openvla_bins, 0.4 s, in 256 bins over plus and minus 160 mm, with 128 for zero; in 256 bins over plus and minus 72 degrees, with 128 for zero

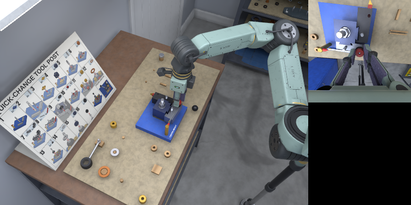R 90 -11 999, -1 60 80, 36 -75 56, 22. Base. Camera 906, 1 -60 -80

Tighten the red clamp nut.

128 128 128 128 137 140 25 128 128 128
